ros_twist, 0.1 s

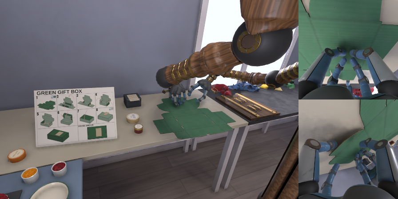R 814 -145 54, 3 64 -77, 3 77 64, 100, tips 0 -60 179, 60 0 179, 0 60 179, -60 0 179. L 812 0 25, 1 -25 -97, 71 69 -17, 21, tips 0 20 179, 21 -1 179, 0 -21 179, -21 0 179. Base. Camera -239 662 632, 84 -32 -44, -34 -94 4

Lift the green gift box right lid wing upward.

right_twist: {linear: {x: 0.000, y: 0.000, z: 0.000}, angular: {x: 0.00, y: 0.00, z: 0.00}}
right_gripper: {position: 0.100}
right_thumb: {thumb_x: 0.000, thumb_y: 0.000, thumb_z: 0.000}
right_index: {index_x: 0.000, index_y: 0.000, index_z: 0.000}
right_middle: {middle_x: 0.000, middle_y: 0.000, middle_z: 0.000}
right_ring: {ring_x: 0.000, ring_y: 0.000, ring_z: 0.000}
left_twist: {linear: {x: 0.002, y: -0.001, z: 0.042}, angular: {x: 0.00, y: 0.00, z: 0.00}}
left_gripper: {position: 0.029}
left_thumb: {thumb_x: 0.000, thumb_y: 0.000, thumb_z: 0.000}
left_index: {index_x: 0.000, index_y: 0.000, index_z: 0.000}
left_middle: {middle_x: 0.000, middle_y: 0.000, middle_z: 0.000}
left_ring: {ring_x: 0.000, ring_y: 0.000, ring_z: 0.000}
cmd_vel: {linear: {x: 0.000, y: 0.000}, angular: {z: 0.00}}
